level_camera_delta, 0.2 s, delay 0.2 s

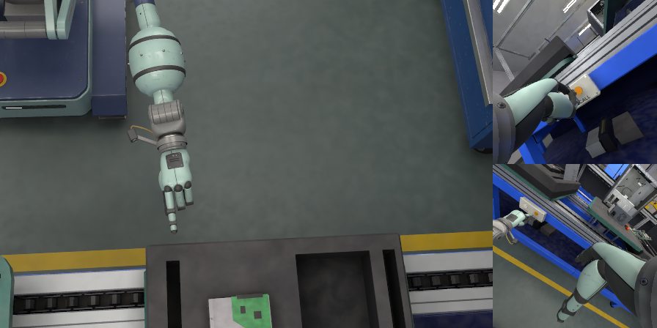R -389 1076 632, 0 100 0, 7 0 -100, 96, tips 15 -12 123, 21 106 124, 4 106 125, -13 107 122. L -31 1322 345, 16 67 -73, -13 74 65, 0, tips 32 -78 94, 28 -107 124, 5 -40 64, -10 -38 59. Camera 1849, 8 94 33, 100 -9 0

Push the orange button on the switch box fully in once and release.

L498498489t501501500i501496498m500500501r500501501
